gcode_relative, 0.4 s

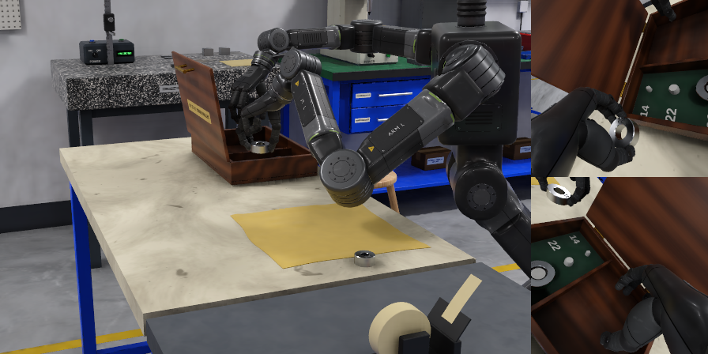R 547 -199 116, -4 3 -100, 63 78 0, 66, tips 15 6 124, 24 87 125, 6 87 125, -10 40 66, -22 39 60. L 483 67 106, 2 -1 -100, -95 31 -3, 38, tips 15 -19 124, 24 -73 125, 5 -72 125, -10 -42 56, -22 -42 51. Base. Camera 227 1769 535, 14 -95 -28, -99 -14 0

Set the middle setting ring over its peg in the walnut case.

T1 G91 G1 X-0.1 Y-0.4 Z-0.1 A0.0 B0.0 C0.0 S66.6
T2 G91 G1 X19.7 Y-88.3 Z-0.8 A0.3 B0.8 C-3.4 S23.3
